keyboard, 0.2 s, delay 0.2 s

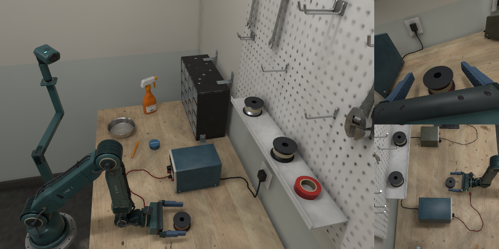R -19 930 581, 98 18 10, 10 2 -99, 110. Camera 977, 0 63 78, 100 0 0

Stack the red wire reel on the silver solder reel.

> x40
